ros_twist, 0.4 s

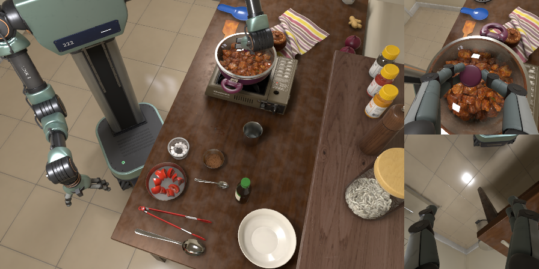R 526 -237 831, 0 0 -100, 0 100 0, 126, tips 0 -75 146, 12 74 147, -12 74 147. L 285 572 998, -62 23 -75, 47 87 -13, 28, tips 0 24 144, 12 -20 147, -12 -23 145. Camera 1066 5 1938, -45 20 -87, 44 90 -3

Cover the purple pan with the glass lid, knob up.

right_twist: {linear: {x: 0.000, y: 0.000, z: 0.000}, angular: {x: 0.00, y: 0.00, z: 0.00}}
right_gripper: {position: 0.126}
right_thumb: {thumb_x: 0.000, thumb_y: 0.000, thumb_z: 0.000}
right_index: {index_x: 0.000, index_y: 0.000, index_z: 0.000}
right_middle: {middle_x: 0.000, middle_y: 0.000, middle_z: 0.000}
left_twist: {linear: {x: -0.001, y: -0.001, z: -0.021}, angular: {x: 0.00, y: 0.00, z: 0.00}}
left_gripper: {position: 0.012}
left_thumb: {thumb_x: 0.000, thumb_y: 0.000, thumb_z: 0.000}
left_index: {index_x: 0.000, index_y: 0.000, index_z: 0.000}
left_middle: {middle_x: 0.000, middle_y: 0.000, middle_z: 0.000}
